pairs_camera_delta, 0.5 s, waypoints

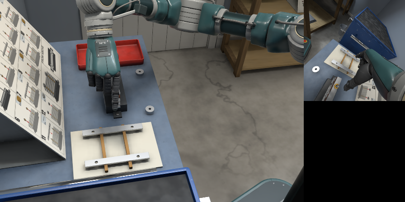R -100 -28 924, -4 70 71, 20 71 -68, 71, tips 15 -12 123, 16 105 124, 6 44 76, -10 40 65, -22 39 59. Camera 782, 5 -70 -72

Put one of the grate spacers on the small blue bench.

position x=+1 y=-12 z=+9 rotation rx=-0.1 ry=+9.4 rz=+9.7 grip=-10 thumb thumb_x=+0 thumb_y=+9 thumb_z=+2 index index_x=-1 index_y=-9 index_z=+2 middle middle_x=+0 middle_y=+0 middle_z=-1 ring ring_x=+0 ring_y=+0 ring_z=+0 little little_x=+1 little_y=+0 little_z=-1
